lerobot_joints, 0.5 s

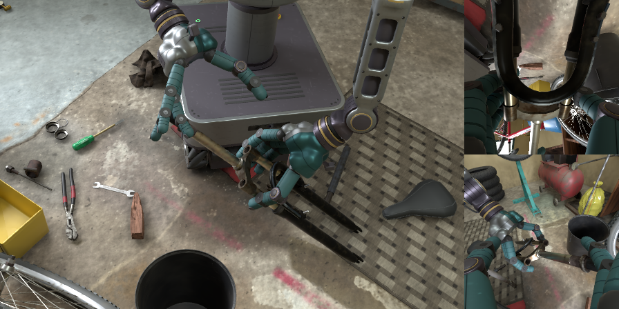R joints 117 109 42 118 -10 -7 -46, 503 -205 517, 82 38 -43, 38 -92 -10, 187, tips 0 -110 232, 37 164 206, 0 105 235, -37 172 199. L joints -1 107 -19 62 75 41 107, 574 -115 304, -10 -65 -75, 99 -16 1, 111, tips 0 76 232, 37 -61 234, 0 -64 234, -37 -74 234. Torso joints 22. Camera 1372 -420 1402, -62 18 -76, 20 98 7
{"right_j1.pos": 116.7, "right_j2.pos": 108.6, "right_j3.pos": 41.8, "right_j4.pos": 118.2, "right_j5.pos": -9.9, "right_j6.pos": -7.2, "right_j7.pos": -46.1, "right_grip.pos": 93, "right_thumb_x.pos": 0.0, "right_thumb_y.pos": -110.4, "right_thumb_z.pos": 232.0, "right_index_x.pos": 36.8, "right_index_y.pos": 164.1, "right_index_z.pos": 206.4, "right_middle_x.pos": 0.0, "right_middle_y.pos": 105.1, "right_middle_z.pos": 235.5, "right_ring_x.pos": -36.8, "right_ring_y.pos": 171.9, "right_ring_z.pos": 198.8, "left_j1.pos": -1.4, "left_j2.pos": 107.5, "left_j3.pos": -19.4, "left_j4.pos": 62.1, "left_j5.pos": 74.6, "left_j6.pos": 41.4, "left_j7.pos": 107.1, "left_grip.pos": 55, "left_thumb_x.pos": 0.0, "left_thumb_y.pos": 75.6, "left_thumb_z.pos": 231.8, "left_index_x.pos": 36.8, "left_index_y.pos": -60.6, "left_index_z.pos": 234.0, "left_middle_x.pos": 0.0, "left_middle_y.pos": -64.2, "left_middle_z.pos": 233.7, "left_ring_x.pos": -36.8, "left_ring_y.pos": -74.0, "left_ring_z.pos": 233.9, "t1.pos": 22.1}

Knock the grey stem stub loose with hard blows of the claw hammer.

{"right_j1.pos": 113.2, "right_j2.pos": 105.2, "right_j3.pos": 41.1, "right_j4.pos": 121.7, "right_j5.pos": -8.5, "right_j6.pos": -17.2, "right_j7.pos": -49.4, "right_grip.pos": 100, "right_thumb_x.pos": 0.0, "right_thumb_y.pos": -110.6, "right_thumb_z.pos": 231.9, "right_index_x.pos": 36.9, "right_index_y.pos": 164.0, "right_index_z.pos": 206.1, "right_middle_x.pos": 0.0, "right_middle_y.pos": 127.7, "right_middle_z.pos": 226.4, "right_ring_x.pos": -36.9, "right_ring_y.pos": 176.9, "right_ring_z.pos": 190.8, "left_j1.pos": -1.4, "left_j2.pos": 107.0, "left_j3.pos": -20.1, "left_j4.pos": 62.1, "left_j5.pos": 73.9, "left_j6.pos": 42.4, "left_j7.pos": 108.1, "left_grip.pos": 48, "left_thumb_x.pos": 0.0, "left_thumb_y.pos": 54.1, "left_thumb_z.pos": 230.3, "left_index_x.pos": 36.9, "left_index_y.pos": -56.4, "left_index_z.pos": 233.9, "left_middle_x.pos": 0.0, "left_middle_y.pos": -56.5, "left_middle_z.pos": 233.4, "left_ring_x.pos": -36.9, "left_ring_y.pos": -59.8, "left_ring_z.pos": 234.1, "t1.pos": 21.4}
